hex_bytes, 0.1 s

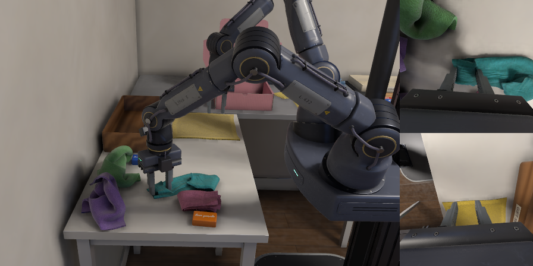R 71 461 1183, 0 100 0, -100 0 -1, 36. L -93 586 880, 0 100 0, 86 0 50, 41. Base. Camera 1371, 1 42 91, 100 -3 0

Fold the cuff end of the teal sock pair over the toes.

800800800800800800AC28018147FA7FD80A800AF9800800800
